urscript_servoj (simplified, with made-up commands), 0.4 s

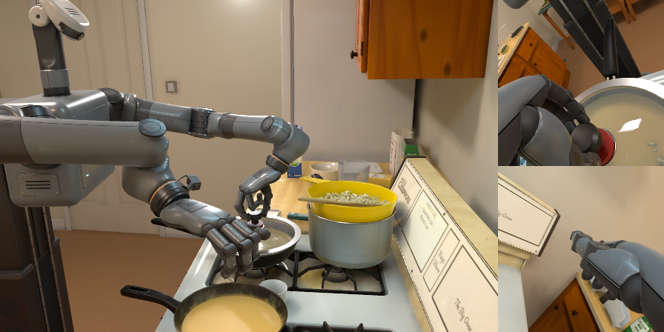R joints 110 121 -115 127 -143 62 -96, 504 -467 1164, 31 -26 -91, 71 -58 41, 0, tips 66 95 79, 27 81 104, 6 85 110, -16 79 105. L joints 70 32 -58 77 110 -104 -100, 526 40 1054, 1 0 -100, 94 33 1, 32, tips 17 -22 123, 26 -72 124, 6 -70 124, -14 -43 56. Torso joints 769. Base. Camera 568 -1065 1507, -5 96 -28, 100 4 -3
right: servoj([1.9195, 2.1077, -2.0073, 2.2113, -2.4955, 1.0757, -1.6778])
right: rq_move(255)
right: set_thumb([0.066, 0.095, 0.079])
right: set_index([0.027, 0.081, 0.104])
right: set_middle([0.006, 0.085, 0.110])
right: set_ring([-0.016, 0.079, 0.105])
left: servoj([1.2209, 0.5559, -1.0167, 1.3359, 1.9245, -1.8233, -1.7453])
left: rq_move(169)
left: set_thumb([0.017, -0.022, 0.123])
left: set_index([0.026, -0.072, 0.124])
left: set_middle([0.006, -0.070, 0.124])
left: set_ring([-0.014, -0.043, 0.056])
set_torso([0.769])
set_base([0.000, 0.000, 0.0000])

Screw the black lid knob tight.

right: servoj([1.9201, 2.1081, -2.0066, 2.2129, -2.4954, 1.0774, -1.6779])
left: servoj([1.1625, 0.6356, -0.9713, 1.4272, 1.9323, -1.6874, -1.5227])
left: rq_move(163)
left: set_thumb([0.017, -0.021, 0.123])
left: set_index([0.026, -0.073, 0.124])
left: set_middle([0.006, -0.071, 0.124])
left: set_ring([-0.013, -0.043, 0.056])
set_base([0.000, 0.000, -0.0003])
